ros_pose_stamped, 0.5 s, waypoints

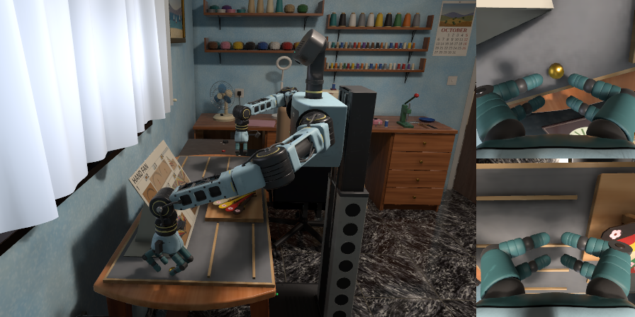R 325 -331 113, 0 0 -100, 0 100 0, 13, tips 19 -15 109, 19 14 109, -19 15 109, -19 -15 109. L 512 467 26, 0 0 -100, -94 34 0, 30, tips 19 23 110, 19 -23 109, -19 -23 109, -19 23 109. Base. Camera 290 1299 662, 3 -95 -32, -100 -3 1
right_pose: {position: {x: 0.3245, y: -0.3306, z: 0.1130}, orientation: {x: 0.000, y: -1.000, z: -0.001, w: 0.000}}
right_gripper: {position: 0.0128}
right_thumb: {thumb_x: 0.0186, thumb_y: -0.0145, thumb_z: 0.1089}
right_index: {index_x: 0.0186, index_y: 0.0145, index_z: 0.1091}
right_middle: {middle_x: -0.0186, middle_y: 0.0147, middle_z: 0.1094}
right_ring: {ring_x: -0.0186, ring_y: -0.0148, ring_z: 0.1087}
left_pose: {position: {x: 0.5123, y: 0.4666, z: 0.0261}, orientation: {x: -0.574, y: 0.819, z: 0.001, w: 0.002}}
left_gripper: {position: 0.0300}
left_thumb: {thumb_x: 0.0186, thumb_y: 0.0229, thumb_z: 0.1096}
left_index: {index_x: 0.0186, index_y: -0.0234, index_z: 0.1089}
left_middle: {middle_x: -0.0186, middle_y: -0.0231, middle_z: 0.1089}
left_ring: {ring_x: -0.0186, ring_y: 0.0232, ring_z: 0.1092}
base: {forward: 0.0000, left: 0.0000, turn_left: 0.000}

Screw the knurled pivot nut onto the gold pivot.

right_pose: {position: {x: 0.3244, y: -0.3308, z: 0.1130}, orientation: {x: 0.000, y: -1.000, z: -0.001, w: 0.000}}
right_gripper: {position: 0.0131}
right_thumb: {thumb_x: 0.0186, thumb_y: -0.0145, thumb_z: 0.1088}
right_index: {index_x: 0.0186, index_y: 0.0147, index_z: 0.1092}
right_middle: {middle_x: -0.0186, middle_y: 0.0149, middle_z: 0.1095}
right_ring: {ring_x: -0.0186, ring_y: -0.0143, ring_z: 0.1088}
left_pose: {position: {x: 0.5121, y: 0.4672, z: -0.0009}, orientation: {x: -0.574, y: 0.819, z: 0.001, w: 0.002}}
left_gripper: {position: 0.0297}
left_thumb: {thumb_x: 0.0186, thumb_y: 0.0228, thumb_z: 0.1095}
left_index: {index_x: 0.0186, index_y: -0.0232, index_z: 0.1088}
left_middle: {middle_x: -0.0186, middle_y: -0.0232, middle_z: 0.1089}
left_ring: {ring_x: -0.0186, ring_y: 0.0233, ring_z: 0.1091}
base: {forward: 0.0001, left: 0.0000, turn_left: 0.000}
